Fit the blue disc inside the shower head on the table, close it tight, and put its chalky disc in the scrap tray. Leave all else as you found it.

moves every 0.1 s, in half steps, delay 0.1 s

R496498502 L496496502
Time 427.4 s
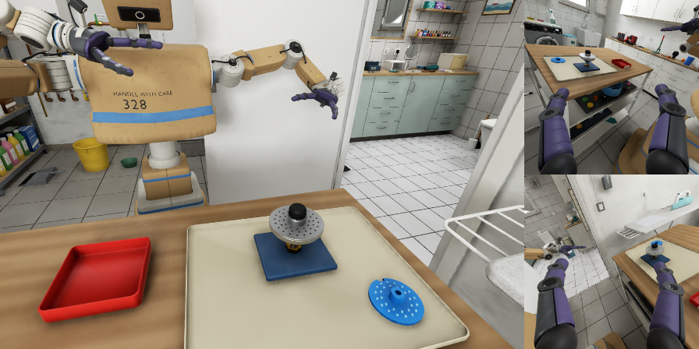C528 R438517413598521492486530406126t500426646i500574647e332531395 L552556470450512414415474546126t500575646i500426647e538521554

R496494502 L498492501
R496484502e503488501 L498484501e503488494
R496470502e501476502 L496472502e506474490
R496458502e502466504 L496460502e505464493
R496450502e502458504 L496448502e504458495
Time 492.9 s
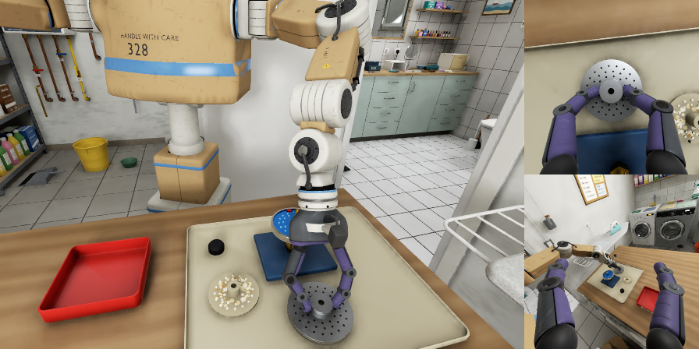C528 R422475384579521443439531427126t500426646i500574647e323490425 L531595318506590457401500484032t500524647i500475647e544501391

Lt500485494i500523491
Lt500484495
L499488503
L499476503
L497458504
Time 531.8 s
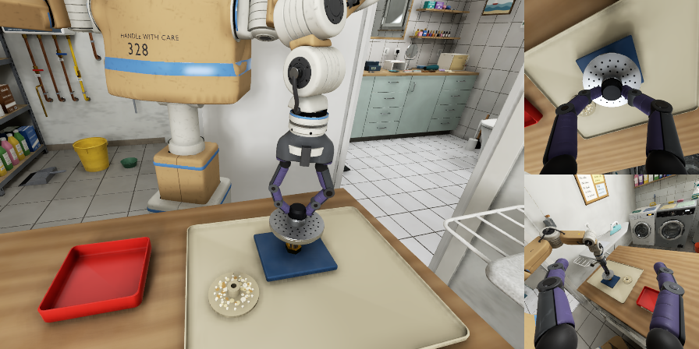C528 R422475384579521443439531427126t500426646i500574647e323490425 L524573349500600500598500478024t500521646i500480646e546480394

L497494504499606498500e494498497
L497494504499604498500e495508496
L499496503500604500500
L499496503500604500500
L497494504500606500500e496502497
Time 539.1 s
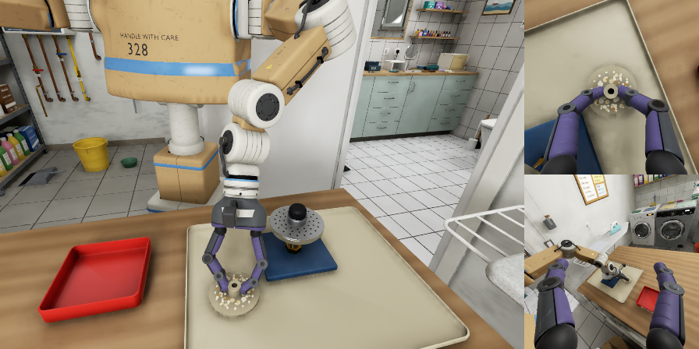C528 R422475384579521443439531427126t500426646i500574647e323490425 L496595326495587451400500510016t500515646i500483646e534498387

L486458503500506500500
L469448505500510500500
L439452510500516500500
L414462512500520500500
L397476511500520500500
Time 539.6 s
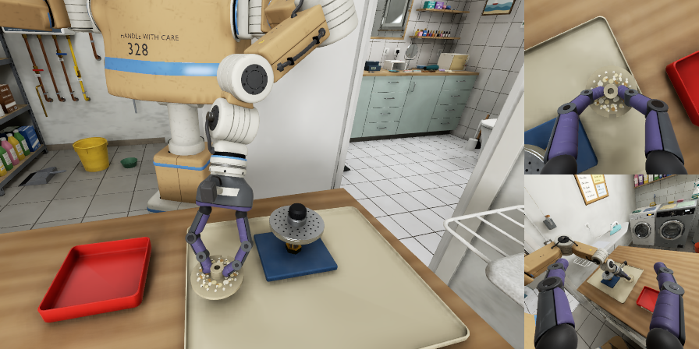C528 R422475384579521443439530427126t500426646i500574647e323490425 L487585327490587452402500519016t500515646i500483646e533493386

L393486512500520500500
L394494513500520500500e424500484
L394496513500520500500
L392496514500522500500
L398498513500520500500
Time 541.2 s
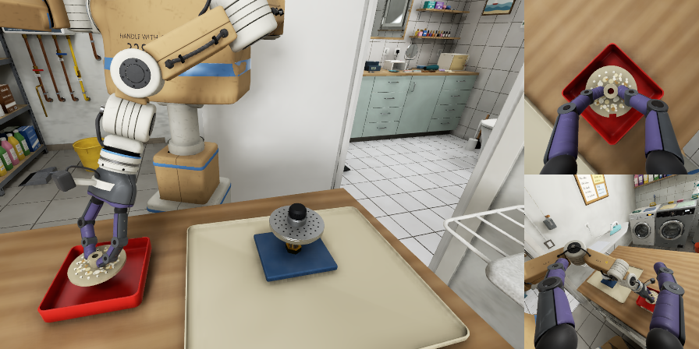C528 R422475384579521443439531427126t500426646i500574647e323490425 L438586331476587458413500550016t500515646i500483646e498496383

L504518503
L504530503
L504538503
L501530502
L501518502
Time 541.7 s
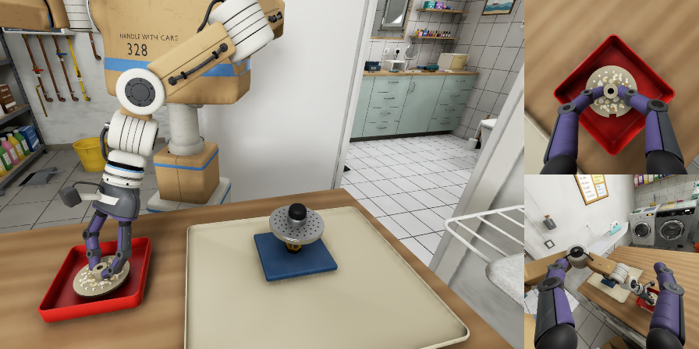C528 R422475384579521443439531427126t500426646i500574647e323490425 L439594331476588458413500550016t500515646i500483646e497501383

L504508503
hold
hold
L501496502
Lt500490496i500516494
Lt500497499i500505499
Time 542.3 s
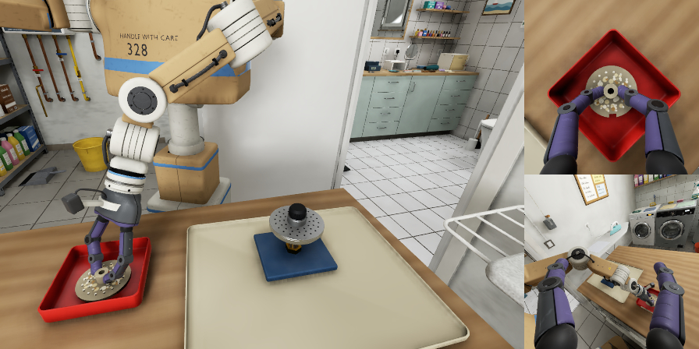C528 R422475384579521443439531427126t500426646i500574647e323490425 L439596331476587458413500550016t500515646i500483646e496503384

L502494504t500501500i500499500
L502492504t500503500i500497500
L503492501t500505500i500495500
L503486501t500519500i500483500
L502478504t500526500i500476500
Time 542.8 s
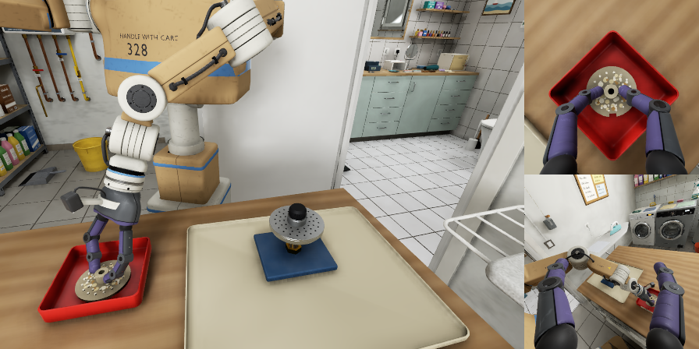C528 R422475384579521443439531427126t500426646i500574647e323490425 L439594331476587458413500550030t500523646i500477647e496502384

L505460509t500521500i500480500
L509444513
L514428522502500499500t500503500
L520418533504500498500
L525414543505500497500
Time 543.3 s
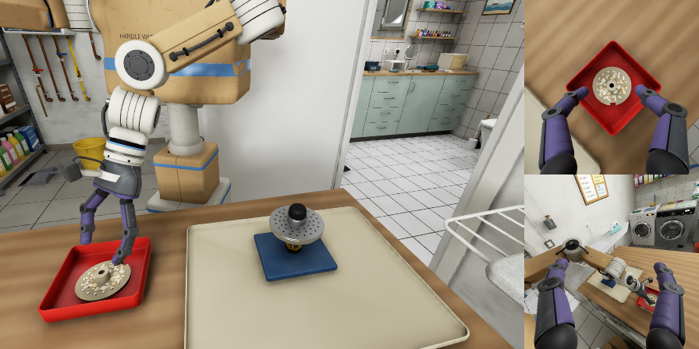C528 R422475384579520443439531427126t500426646i500574647e323490425 L441581335476588458413500550070t500544646i500457647e501494382

L530418552505498497500
L534424559505498497500
L536434563507500496500
L532450556507500496500
L528464549505500497500
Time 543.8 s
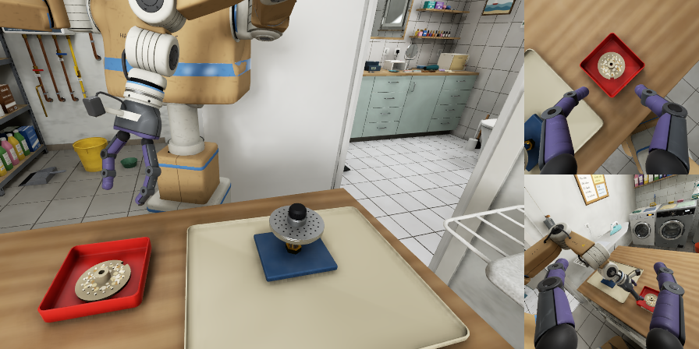C528 R422475384579520443439531427126t500426646i500574647e323490425 L449562349478590461413500550070t500544646i500457647e512478384

L520478537504500498500
L513486525504500498500
L507492512
hold
hold
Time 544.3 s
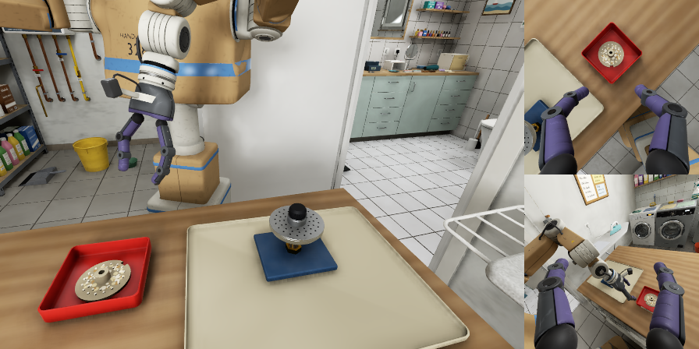C528 R422475384579521443439531427126t500426646i500574647e323490425 L452558355479591464413500550070t500544646i500457647e516473385

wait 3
L504498503
hold
hold
L501498502
hold
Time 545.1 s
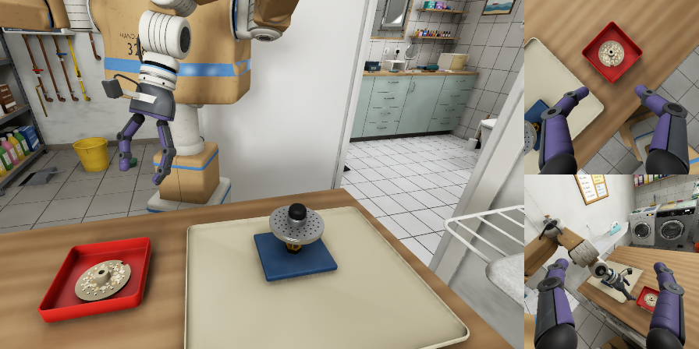C528 R422475384579521443439531427126t500426646i500574647e323490425 L453558355479591464413500550070t500544646i500457647e516473385

hold
hold
hold
hold
hold
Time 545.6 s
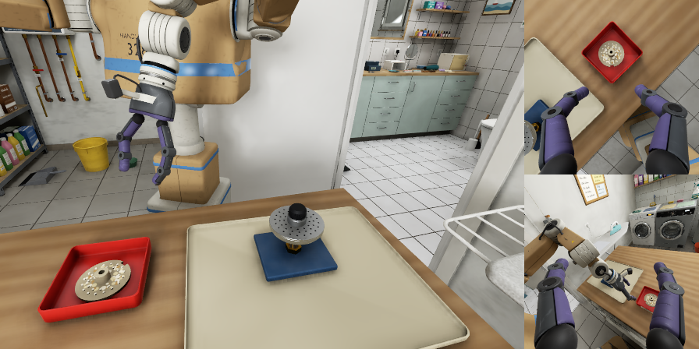C528 R422475384579521443439531427126t500426646i500574647e323490425 L453558355479591464413500550070t500544646i500457647e516473385

done
